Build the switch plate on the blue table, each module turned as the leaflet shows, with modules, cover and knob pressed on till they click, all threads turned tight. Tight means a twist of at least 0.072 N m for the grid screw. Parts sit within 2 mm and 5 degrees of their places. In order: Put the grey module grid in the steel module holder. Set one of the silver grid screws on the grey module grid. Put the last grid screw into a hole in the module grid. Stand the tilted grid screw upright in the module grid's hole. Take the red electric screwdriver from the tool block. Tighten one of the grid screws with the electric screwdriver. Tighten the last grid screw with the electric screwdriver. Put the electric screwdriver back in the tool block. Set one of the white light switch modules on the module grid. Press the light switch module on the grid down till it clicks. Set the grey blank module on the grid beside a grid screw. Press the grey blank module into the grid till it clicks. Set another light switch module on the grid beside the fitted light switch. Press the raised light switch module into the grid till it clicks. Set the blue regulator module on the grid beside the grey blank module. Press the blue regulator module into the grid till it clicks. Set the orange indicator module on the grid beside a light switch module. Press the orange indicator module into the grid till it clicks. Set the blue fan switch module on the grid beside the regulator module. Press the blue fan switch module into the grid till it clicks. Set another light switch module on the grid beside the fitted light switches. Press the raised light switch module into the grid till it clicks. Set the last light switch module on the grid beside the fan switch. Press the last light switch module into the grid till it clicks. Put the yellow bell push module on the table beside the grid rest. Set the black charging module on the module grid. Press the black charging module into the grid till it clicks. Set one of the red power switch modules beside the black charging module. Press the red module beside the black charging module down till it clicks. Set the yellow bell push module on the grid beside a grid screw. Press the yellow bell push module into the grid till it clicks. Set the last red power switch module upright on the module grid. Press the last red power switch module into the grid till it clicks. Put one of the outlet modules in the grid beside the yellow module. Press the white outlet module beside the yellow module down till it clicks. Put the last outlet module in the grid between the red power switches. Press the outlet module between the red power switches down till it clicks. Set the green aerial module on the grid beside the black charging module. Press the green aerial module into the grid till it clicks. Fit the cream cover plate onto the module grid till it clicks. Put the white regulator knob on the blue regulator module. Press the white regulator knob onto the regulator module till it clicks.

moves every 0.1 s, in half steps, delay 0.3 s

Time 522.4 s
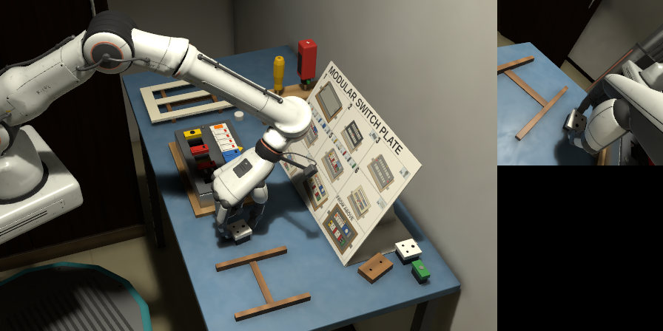C542 R495781508496600498412495453022t521535676i522596678m509562594r486558583l470558575e433669531

hold
R497496500
R497494500
R497490500
R497484500
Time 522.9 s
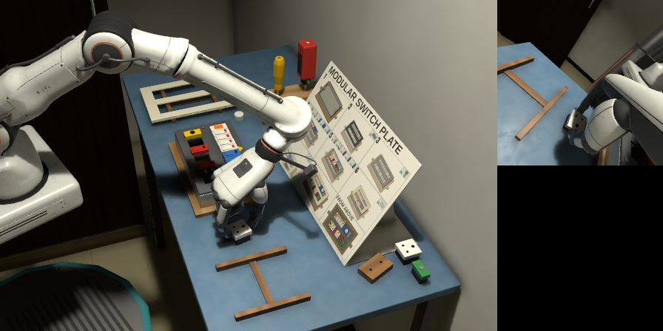C542 R495781508496600498412495453023t521535676i522596678m509563589r486560580l469559572e433669531

R497474500
R497462500
R492442514
R482420539500502500500
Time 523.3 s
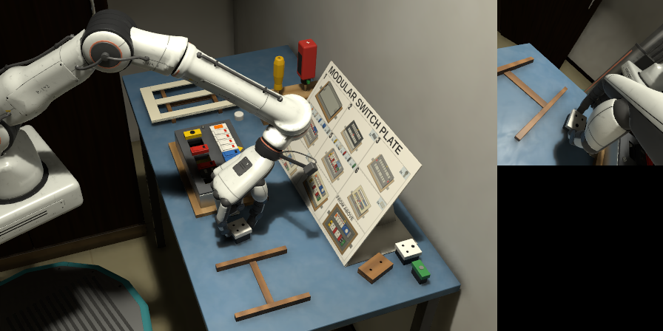C542 R495779508496600498412495453023t521535676i522596678m509563589r486560580l469559572e432668531

R472410566499506502500
R461424588499508502500
R455442603499508502500
R452454611502508501500
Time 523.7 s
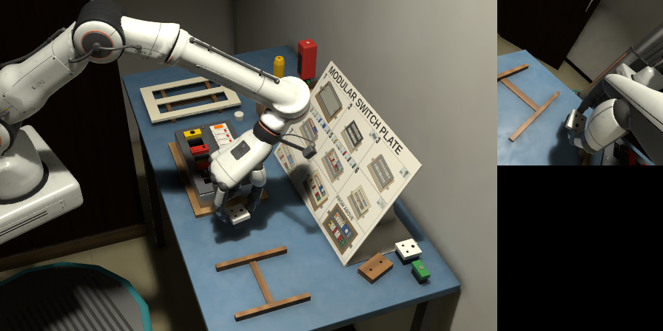C542 R492765513496600498411496454023t521535676i522596678m509563589r486560580l469559572e426660534

R450468617502510501500
R447482617500510503500
R448494616500510503500
R451504615502510501500
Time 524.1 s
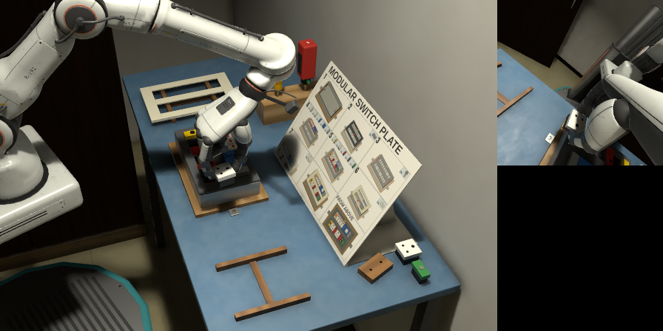C542 R483753536497600498409496460023t521535676i522596678m509563589r486560580l469559572e417652542

R449518614503508502500
R452532606503508502500
R463542585504508501500
R479544546
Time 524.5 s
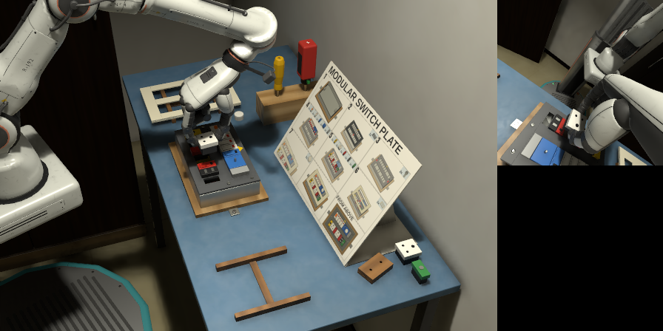C542 R473752561496600497406496466023t521535676i522596678m509563589r486560580l469559572e413651551

R491532516
hold
R498502499
hold
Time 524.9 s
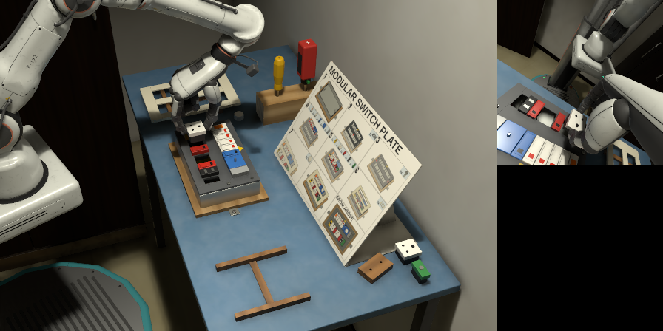C542 R466761576496600497405495470023t521535676i522596678m509563589r486560580l469559572e414653556

hold
hold
hold
hold
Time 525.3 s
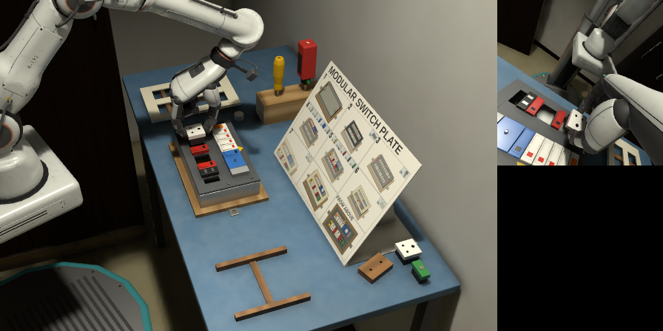C542 R466762576496600499405496470023t521535676i522596678m509563589r486560580l469559572e414653556

hold
R500502497
R501506496
R500508497
R498508499
R498506499
R498504499
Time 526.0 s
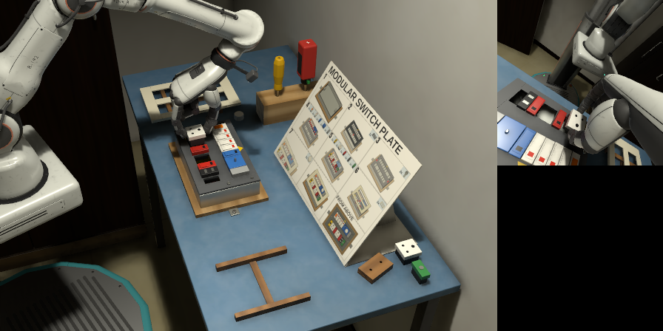C542 R467763576496600499405496470023t521535676i522596678m509563589r486560580l469559572e415653556

R498504499
R498508499
R498510499
R498512499
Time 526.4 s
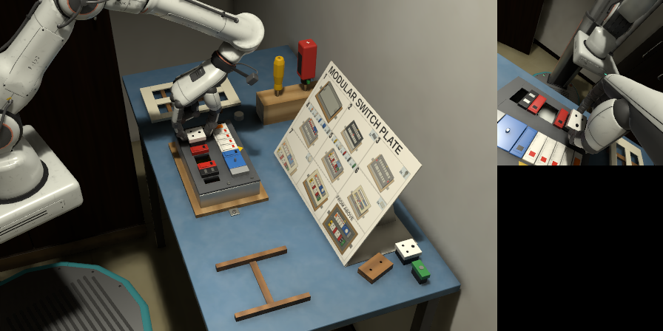C542 R466765576496600499405496470023t521535676i522596678m509563589r486560580l469559572e415654556

R498512499
R498512499
hold
hold
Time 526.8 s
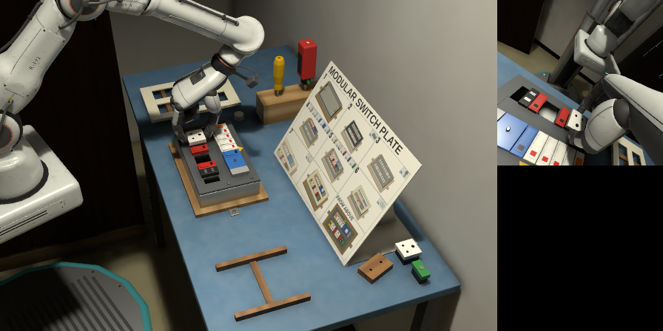C542 R466768576496600499405496470023t521535676i522596678m509563589r486560580l469559572e416655556

hold
Rt501508498i501492498
R498496499t501500500i500499500
Rt500499500i500501500
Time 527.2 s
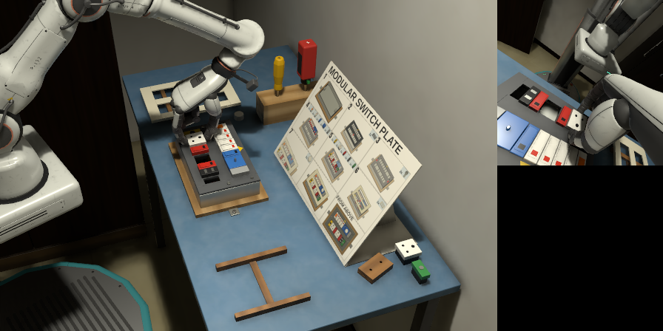C542 R466769576496600499405496470023t521535676i522596678m509563589r486560580l469559572e416655557

R498492499t500499500i500502500
R498480499t500498500i500502500
R503468500t500498500i500502500
R512474504501500496500t500492500i500509500m500499506r500500504l501498505
R525484510503500492500i500509500m500499508r500498505l500498505
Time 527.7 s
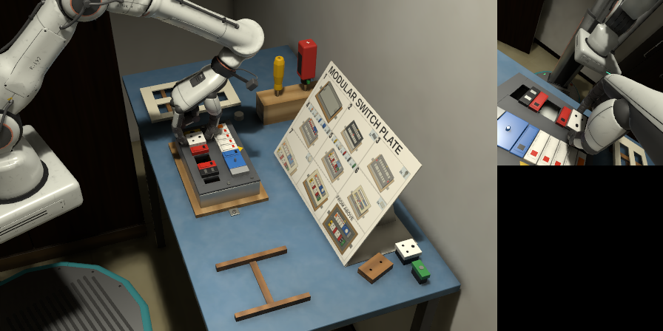C542 R466768576496600499405496470026t521533677i522598678m509563589r486560580l469559572e415654556

R535492516503500490500m500501510r500496506l501497508
R541496518502498487500m500500509r500498507l501498506
R528508513503498490500m500500508r500499506l500500504
R511518505502500494500r500501505l500500502
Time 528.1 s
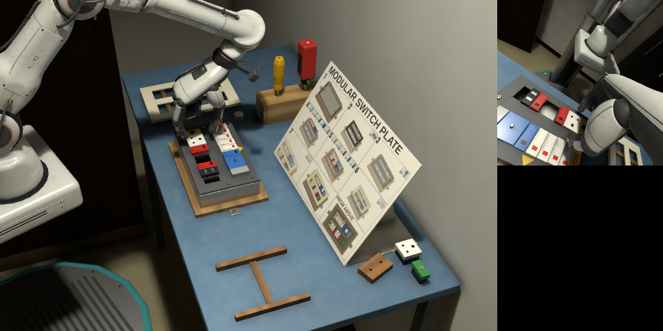C542 R471763577500600500405500470037t521526677i522607678m509562596r486559584l469557576e415654556

R503524500r500500503l500500503
R500522497m500500501r500500503l501500502
R500516497l501500502
hold
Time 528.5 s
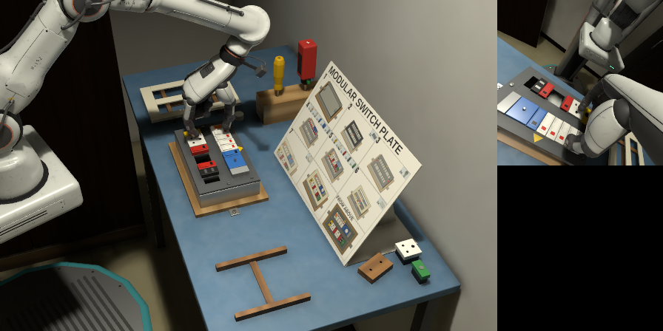C542 R476766580505600501405505469039t522525677i522608678m509562605r486557591l469556582e417656557

Ri500501501
hold
R500512497
R500500497i500502501
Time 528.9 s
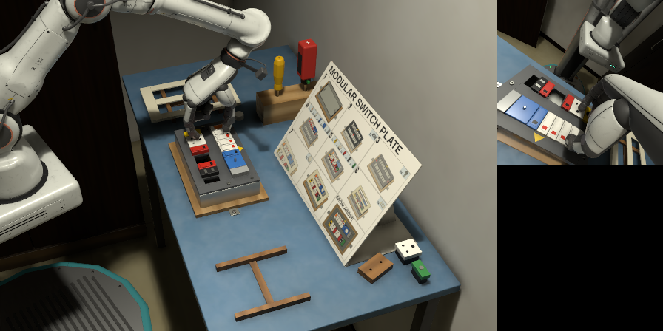C542 R476766580504600501405504470038t522525677i522607678m509562605r486557594l470556584e418657558

R500486497i499502500
R498472499
R498462499502500497500
R498446499
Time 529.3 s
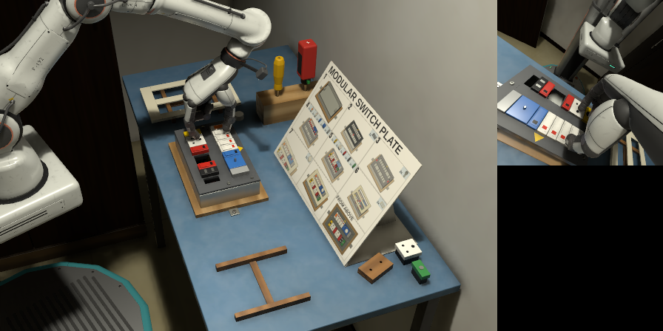C542 R476765580505600501405505469039t522525677i521609679m509562605r486557594l470556584e417656557

R498434499i501499500
R498442499
R498464499
R498482499
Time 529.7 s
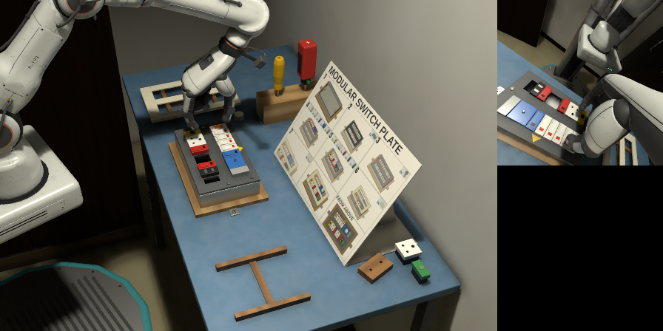C542 R477754580506600502405507469039t522525677i521609678m509562605r486557594l470556584e413652556

hold
hold
R498500499
hold
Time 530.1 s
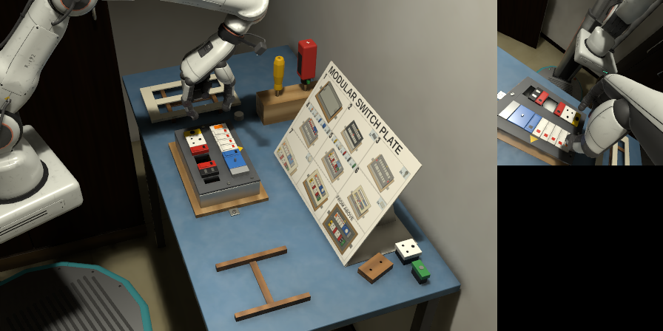C542 R476749580506600502405507469039t522525677i522608678m509562605r486557594l470556584e412651555

B500494497
B500485491
B500474485
B501463480
B501454475
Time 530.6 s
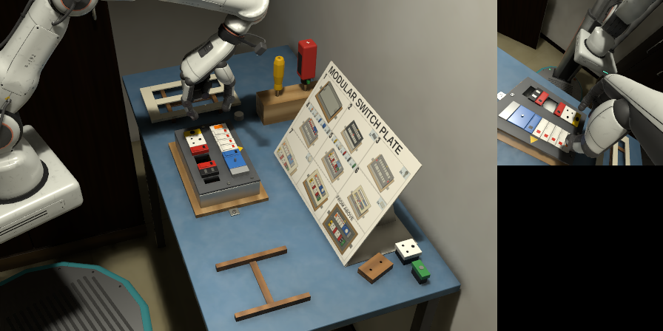C542 R477749578506600501405506470039t521525677i522608678m509562605r486557594l470556584e414651552

B500447470
B499441467
B500437465
B500434463
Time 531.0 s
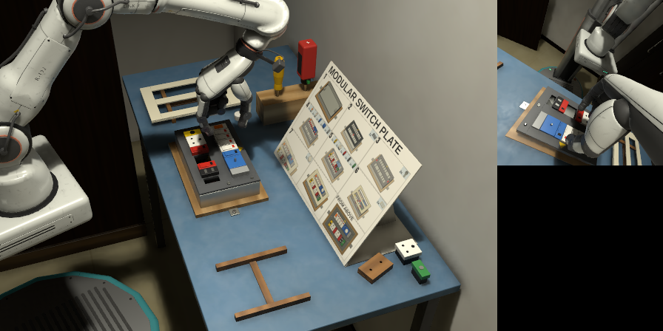C542 R491749555506600501403506476039t521525677i522608678m509562605r486557594l470556584e427651532

B499434463
B499434463
B500437465
B500443468
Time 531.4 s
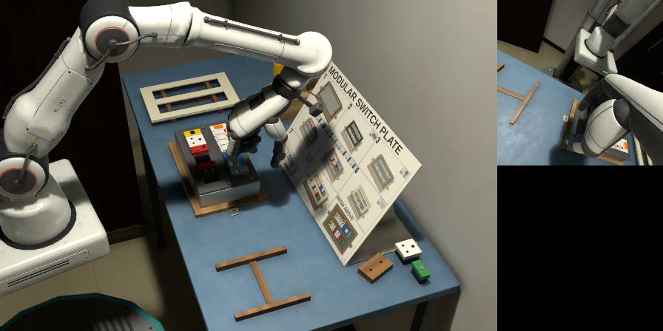C542 R510749517506600501401506487039t521525677i522608678m509562605r486557594l470556584e444651500

B500450472
B500457476
B500468481
R498498503498500499500 B500478487
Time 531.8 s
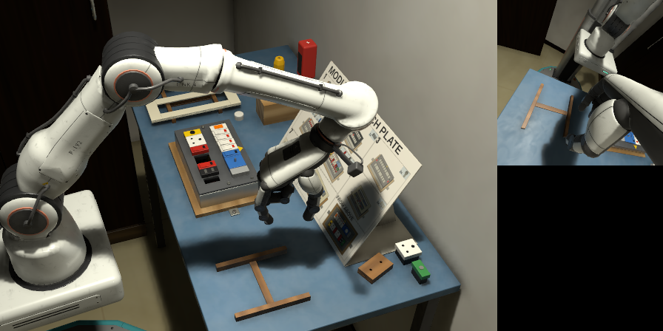C542 R523749478506600500400506498039t521525677i522608678m509562605r486557594l470556584e456651470

B501487493
hold
hold
hold
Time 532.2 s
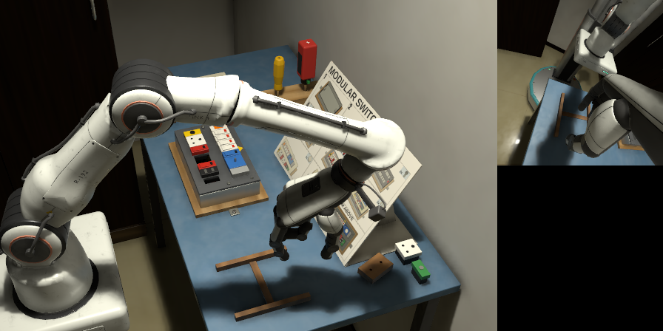C542 R529749459506600500400506503039t521525677i522608678m509562605r486557594l470556584e460651457

hold
hold
R498478499
R502458497500496500500
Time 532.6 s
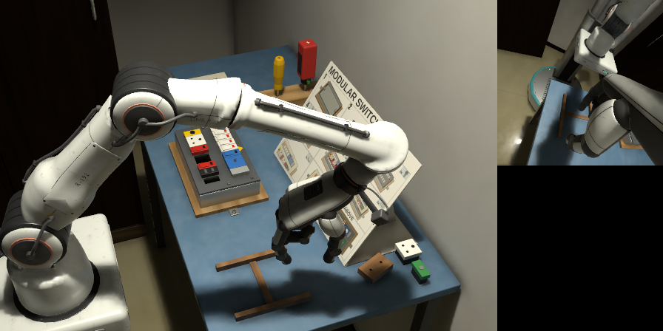C542 R529749459507600500400507503039t521525677i522608678m509562605r486557594l470556584e460651457

R522448484500480500500
R546458471497460500500
R570480455494440501500
R584508445492428501500
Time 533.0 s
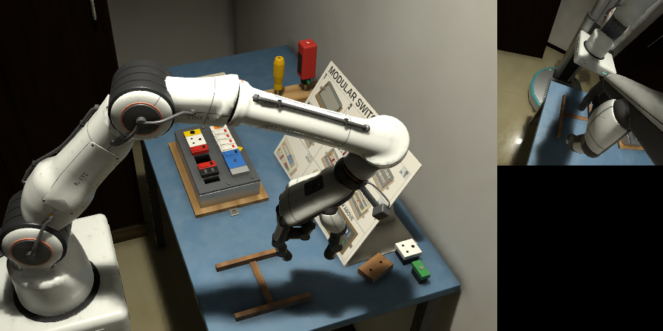C542 R530743458507600500400507500039t521525677i522608678m509562605r486557594l470556584e459651457

R592520441491422499500
R592522441491418496500
R588520443491418496500
R586520449490420493500
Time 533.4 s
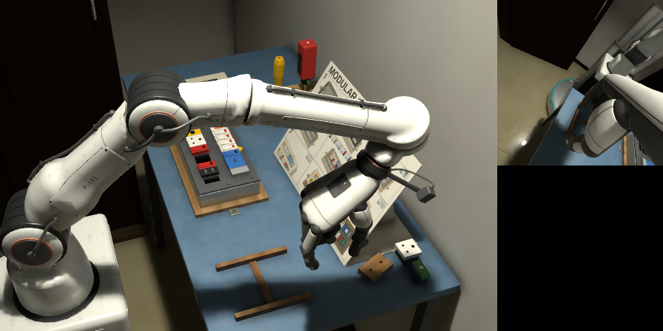C542 R546741448505600500411505454039t521525677i522608678m509562605r486557594l470556584e469660459

R584520460491418491500
R577520472494418491500
R567518489495418489500
R559520503497418488500
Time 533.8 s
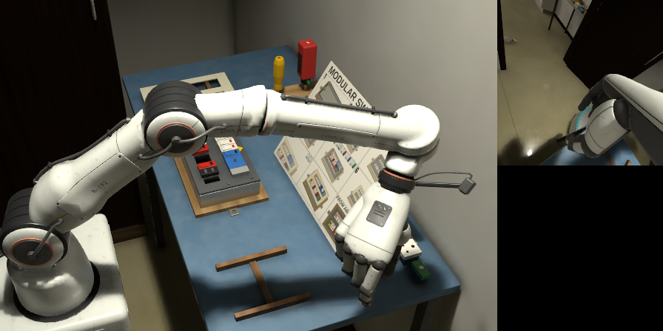C542 R565746436506600500453503412039t521525677i522608678m509562605r486557594l470556584e470662459

R550518519497420488500
R544520532498418489500
R535520550501418488500
R527520562503420490500
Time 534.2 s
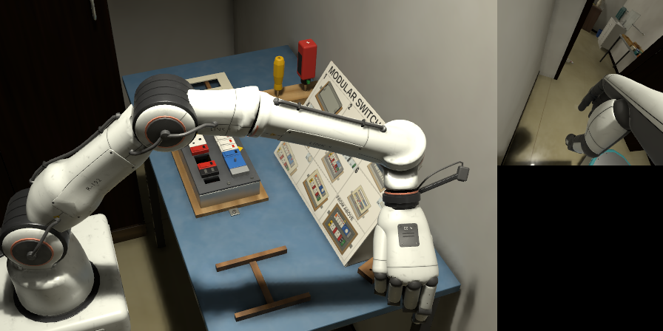C542 R580751435510599503512502401039t521525677i522608678m509562605r486557594l470556584e465656457

R519518573503424490500
R512516578504430491500
R506514576506436492500
R505512565506448495500
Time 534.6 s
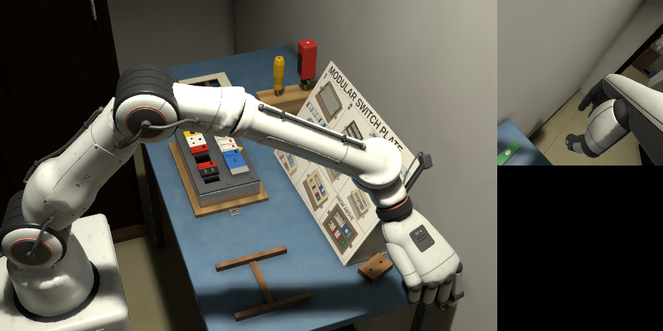C542 R587757446510599510567500425039t521525677i522608678m509562605r486557594l470556584e460651456

R502510558506456495500
R502508551506462495500
R500506544505466496500
R501506543505468496500
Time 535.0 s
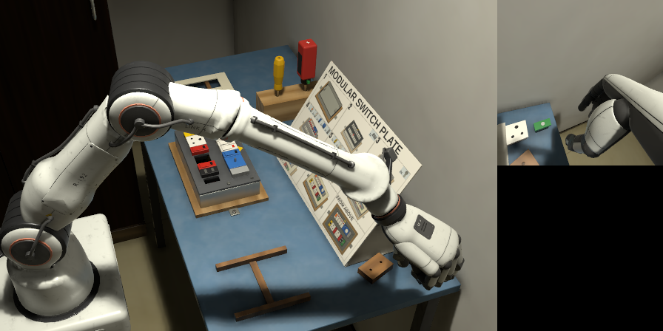C542 R589760462508598516592499461039t521525677i522608678m509562605r486557594l470556584e459651456

R503508544507468497500
R503508547506466499500
R504508550506464499500
R501504536505474496500
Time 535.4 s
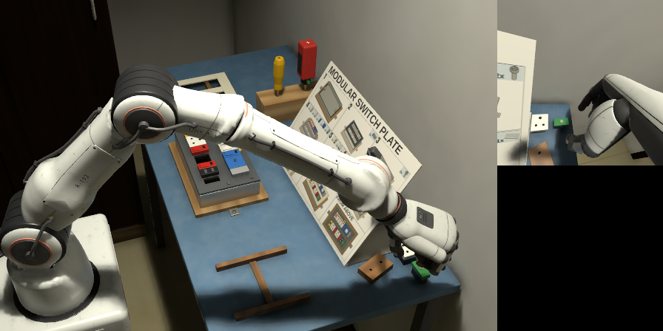C542 R589762472505598519599498486039t521525677i522608678m509562605r486557594l470556584e462653455

R499500514
R499496502503498500500
hold
hold
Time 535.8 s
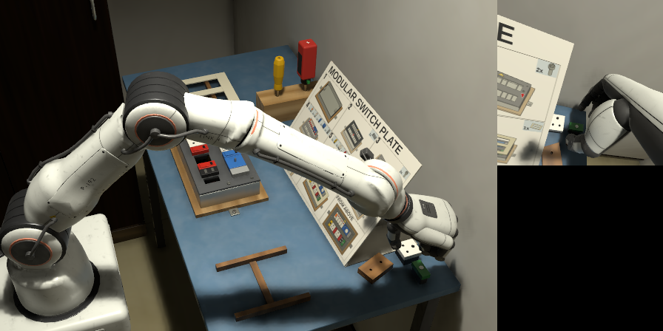C542 R590764481501598522600497507039t521525677i522608678m509562605r486557594l470556584e464655455

R500508510503482500500
R502516521504464498500
R504518525504462498500
R502522531504476498500
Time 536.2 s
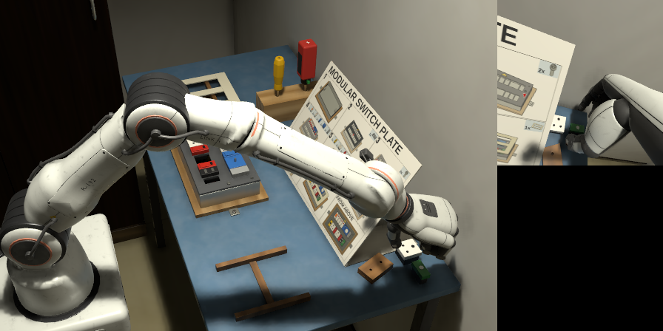C542 R590764481501597523599497510039t521525677i522608678m509562605r486557594l470556584e466657455

R501528533
R498532526
R500526517
R497522510
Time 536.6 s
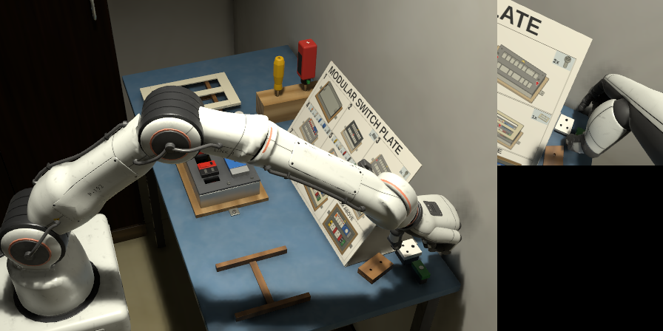C542 R591769487496597524595496531039t521525677i522608678m509562605r486557594l470556584e471662455

R498516506
R499508502
hold
hold
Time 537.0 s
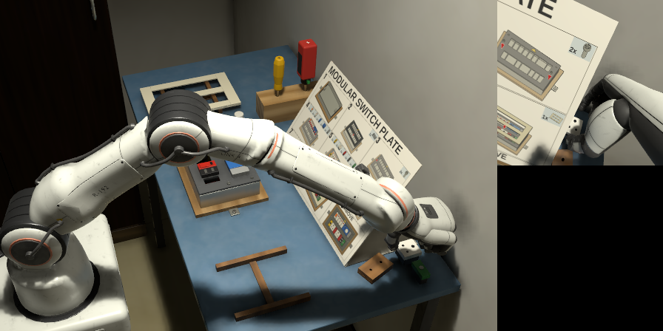C542 R591775491496597524595496531039t521525677i522608678m509562605r486557594l470556584e473665456

hold
R496506499
R496514499
R497518498
R498516499
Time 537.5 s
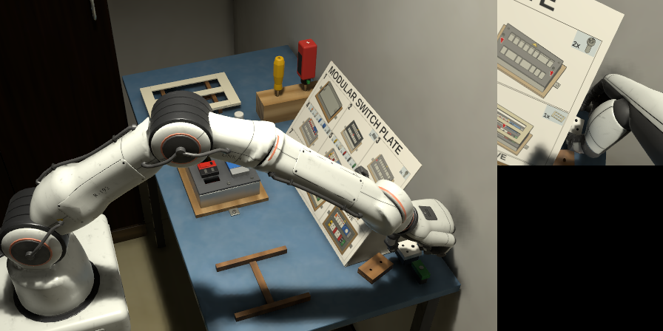C542 R591776491497597525595496531039t521525677i522608678m509562605r486557594l470556584e473665456

R498512499
R497510500500500500500
hold
R500502500
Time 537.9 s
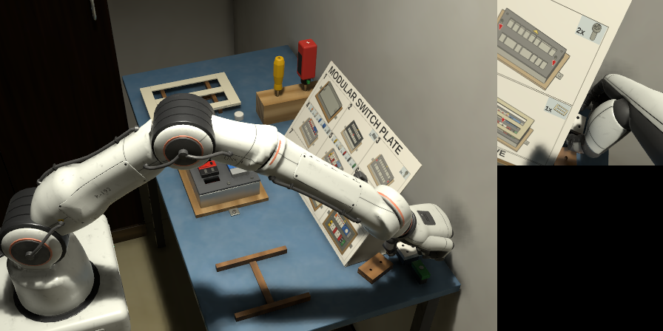C542 R590780491496597525595496531039t521525677i522608678m509562605r486557594l470556584e474667456

hold
hold
hold
Rt500503500i500498500
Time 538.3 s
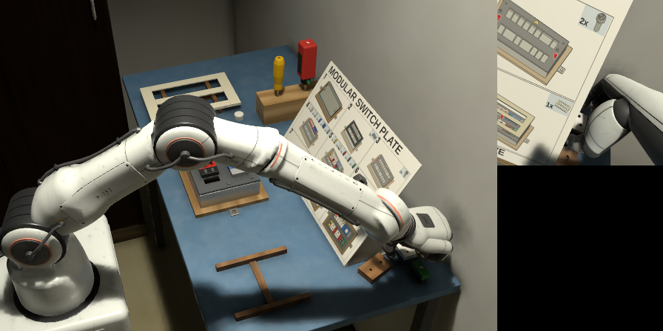C542 R591781491496597525595496531039t521525677i522608678m509562605r486557594l470556584e475667456

Rt500506500i500495500
R497498500
Rt500505500i500496500
Rt500504500i500496500
Rt500504500i500496500
Rt500504500i499496500
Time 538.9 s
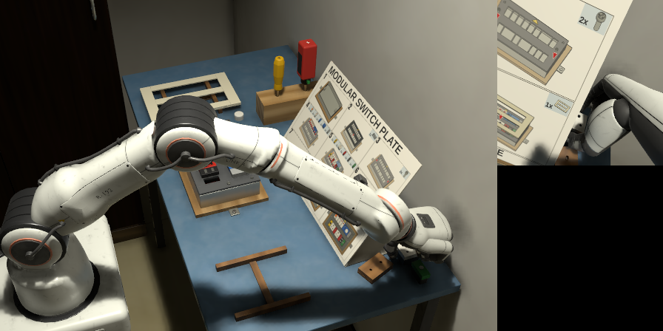C542 R591781491496597525595496531032t522530677i522604678m509562605r486557594l470556584e475667456

Rt500504500i499496500
Rt500504500i500495500
Rt500500499i500499500
Rt500506499i501493499m500500498r500500498l500500499
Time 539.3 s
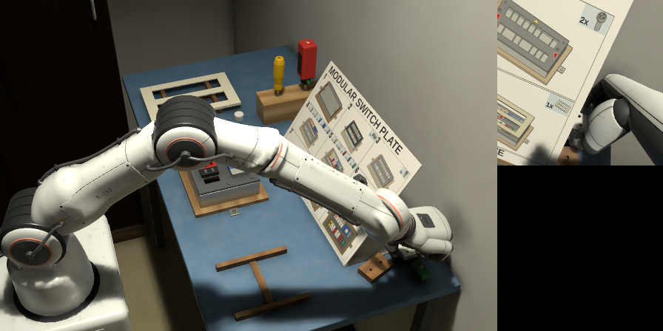C542 R591781491496597525595496531025t521535677i521600678m509562605r486557594l470556584e475667456

Rt501512497i502487497m500499495r500500496l500500496
Rt501516497i502484496r500500496l501500496
Rm500500495r500500496l501501496
Rt501517496i501485496m500500495r500500496l501501497
Rr500500496l501501497
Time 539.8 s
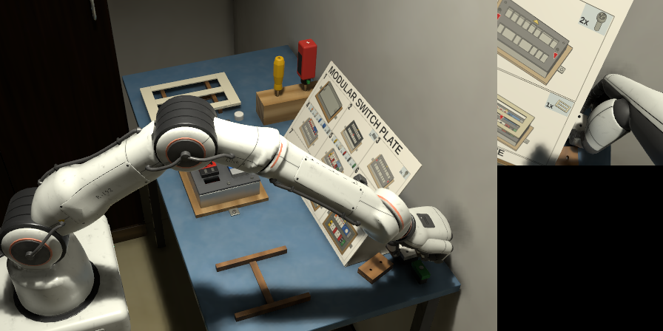C542 R591781491496597525595496531022t521536676i522597678m509561602r486557591l470556582e475667456

Rm500500496r500501496l500501497
Rm500500496r500501496l500501497
hold
Rm500501496r499501496l500501497
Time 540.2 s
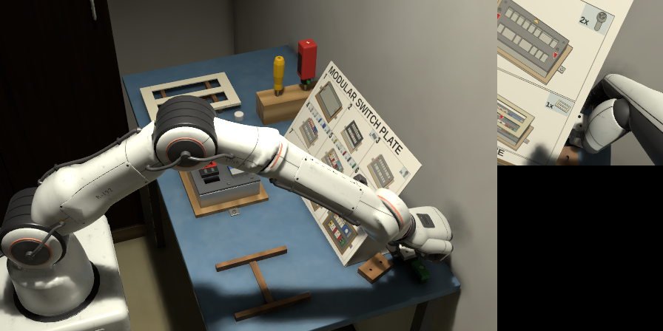C542 R591781491496597525595496531021t521536676i521597678m509561596r486557586l470557578e475667456

hold
hold
R498494499m500502498r500502498l500501499
R497490500
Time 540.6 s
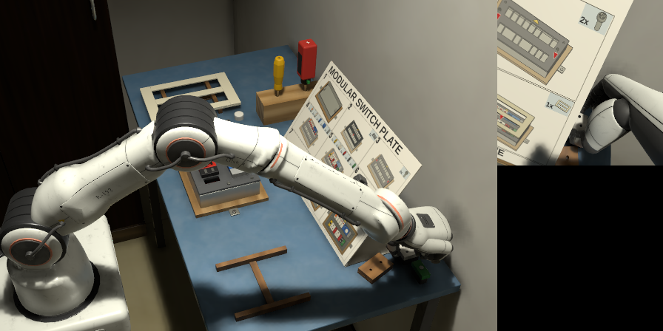C542 R591781491496597525595496531022t521537676i521597678m509562591r486558582l469559574e475667456

R497486500
R498484499t501516497r499502499
R498476499
R497466498
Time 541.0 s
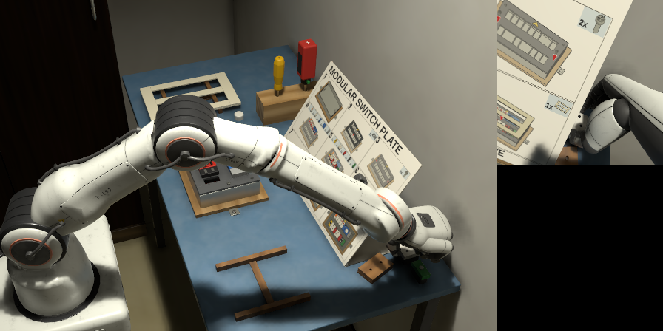C542 R590780491496597525595496531023t521537676i521597678m509564589r486560580l469560573e474666456

R494456491
R489452482
R475450470
R461452459
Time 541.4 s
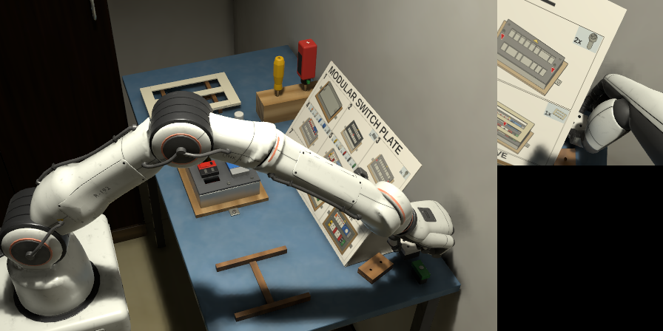C542 R590775490497597525595496531023t521536677i521597678m509564589r485561579l469560572e472663455

R441456455
R427460454
R415464458
R411468463
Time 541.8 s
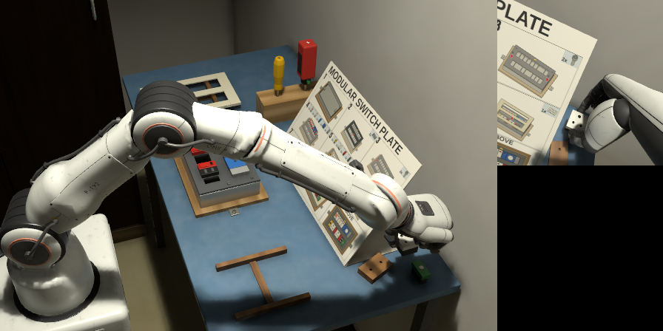C542 R584764483497597525595495530023t521536677i521597678m509564589r485561579l469560572e463654452

R406470473
R403470484
R402470498
R404470509
